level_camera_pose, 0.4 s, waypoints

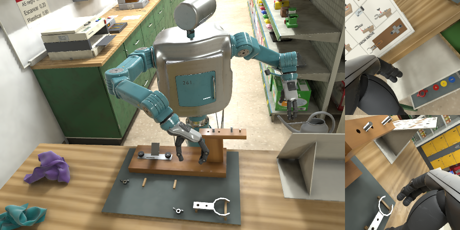R -18 625 616, -6 97 -25, 97 0 -23, 52, tips 15 13 125, 24 80 126, 7 80 125. L 433 730 978, -1 99 13, -4 -13 99, 96, tips 15 12 123, 21 -106 124, 4 -106 125. Base. Camera 812, -8 58 81, 99 13 0
R496656404494597475597500477052t500500500i500500500m500500500 L608683494499599513496487599096t500500500i500500500m500500500 B500500500

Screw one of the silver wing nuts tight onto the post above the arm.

R488662394490599488574499433052i500501500 L608683495
